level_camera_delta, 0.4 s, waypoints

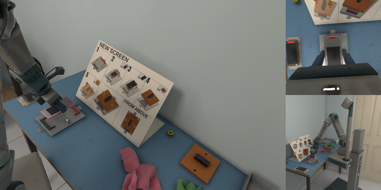R -263 592 574, 23 93 28, 78 0 -63, 58. Camera 673, 10 64 76, 99 -15 0

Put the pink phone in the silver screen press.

R502504500500501500490
